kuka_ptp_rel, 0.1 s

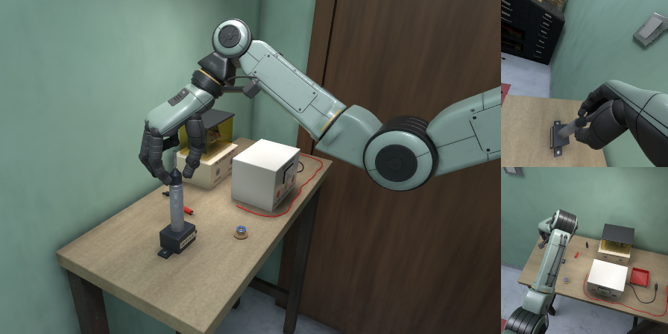R joints 0 46 71 31 -95 -50, 767 112 170, 0 0 -100, 52 85 0, 23, tips 19 35 148, 31 78 150, 8 77 150, -13 50 70. Torso joints 667. Camera 359 542 484, 44 -77 -45, -85 -52 6

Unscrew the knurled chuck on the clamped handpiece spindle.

PTP_REL {A1 -1.04, A2 -2.02, A3 3.88, A4 -4.69, A5 1.64, A6 8.44}
GRIP(23.2)
SET_ring({ring_x 0.1, ring_y -0.7, ring_z 4.3})
